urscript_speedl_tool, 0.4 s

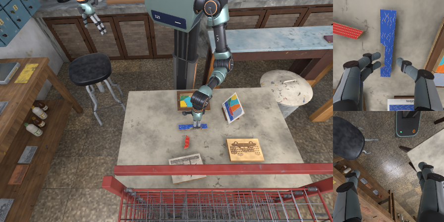R -450 542 967, 0 100 0, 85 0 -53, 126, tips 0 -75 146, 12 74 147, -12 74 147. L 133 913 524, 0 100 0, -2 0 100, 34, tips 0 26 146, 12 -25 147, -12 -24 147. Base. Camera 968, -4 83 56, 100 5 0

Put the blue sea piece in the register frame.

speedl(in_tool([0.000, 0.000, 0.000, 0.00, 0.00, 0.00]), a=5) # right
rq_move(0) # right
set_thumb([0.000, 0.000, 0.000]) # right
set_index([0.000, 0.000, 0.000]) # right
set_middle([0.000, 0.000, 0.000]) # right
speedl(in_tool([0.004, -0.002, 0.056, 0.00, 0.00, 0.00]), a=5) # left
rq_move(204) # left
set_thumb([0.000, -0.007, -0.002]) # left
set_index([0.000, 0.008, -0.002]) # left
set_middle([0.000, 0.008, -0.002]) # left
set_base([0.000, 0.000, 0.000])
